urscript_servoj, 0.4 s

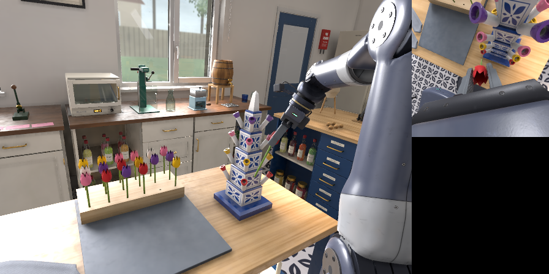R joints 43 16 85 28 77 -80, 424 -203 305, 34 30 -89, 53 -84 -8, 29. Torso joints 584. Base. Camera -6 386 553, 75 -57 -34, -59 -80 5
servoj([0.7531, 0.2746, 1.4890, 0.4819, 1.3519, -1.3984])
rq_move(188)
set_torso([0.584])
set_base([0.000, 0.000, 0.0000])

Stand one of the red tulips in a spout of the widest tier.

servoj([1.0175, 0.4799, 1.3445, 0.6639, 1.4458, -1.6832])
rq_move(191)
set_base([0.000, 0.000, -0.0001])
